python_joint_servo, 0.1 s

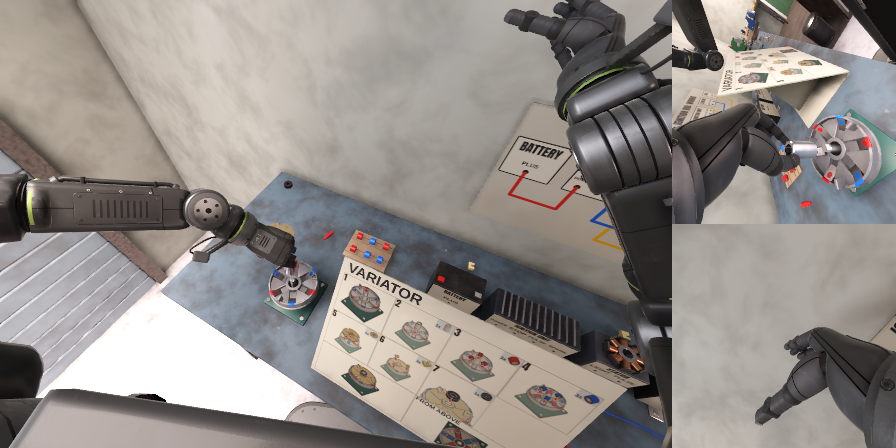R joints 49 42 -24 135 5 -73 140, 540 -181 588, 77 61 17, 61 -79 4, 81, tips 13 -10 103, 18 89 104, 3 90 105, -11 90 102, -24 88 86. L joints 98 62 -125 119 116 -30 -88, 409 152 174, 35 -15 -93, 38 92 -1, 9, tips 14 -24 105, 13 -54 105, 5 -38 53, -8 -36 47, -18 -35 42. Torso joints 861. Base. Camera 128 10 674, 62 7 -78, 12 -99 0
right.servo_j([0.863, 0.726, -0.426, 2.355, 0.086, -1.279, 2.441])
right.gripper.move(0.081)
right.move_thumb(0.013, -0.010, 0.103)
right.move_index(0.018, 0.089, 0.104)
right.move_middle(0.003, 0.090, 0.105)
right.move_ring(-0.011, 0.090, 0.102)
right.move_little(-0.024, 0.088, 0.086)
left.servo_j([1.703, 1.083, -2.176, 2.086, 2.027, -0.525, -1.540])
left.gripper.move(0.009)
left.move_thumb(0.014, -0.024, 0.105)
left.move_index(0.013, -0.054, 0.105)
left.move_middle(0.005, -0.038, 0.053)
left.move_ring(-0.008, -0.036, 0.047)
left.move_little(-0.018, -0.035, 0.042)
torso.move(0.861)
base.move(0.000, 0.000, 0.000)

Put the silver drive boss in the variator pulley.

right.servo_j([0.864, 0.725, -0.426, 2.356, 0.086, -1.281, 2.441])
left.servo_j([1.687, 1.088, -2.180, 2.085, 2.018, -0.517, -1.542])
left.gripper.move(0.000)
left.move_thumb(0.015, -0.041, 0.099)
left.move_index(0.015, -0.036, 0.099)
left.move_ring(-0.008, -0.035, 0.048)
